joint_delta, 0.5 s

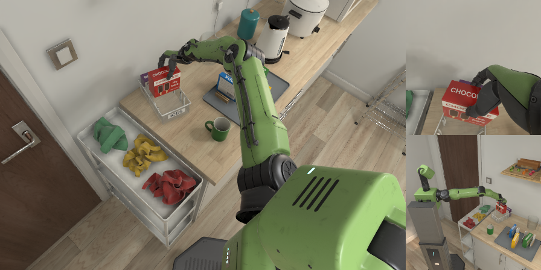R joints -58 101 54 16 159, 411 -731 220, 29 21 -93, 55 -84 -2, 53, tips 11 20 126, 25 86 126, 10 91 124, -10 40 66. Torso joints 855. Base. Camera 231 51 1049, -2 -52 -85, -99 -13 10

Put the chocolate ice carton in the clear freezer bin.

R503500494509499485t503510499i499490500r500500500 T489 B500500500
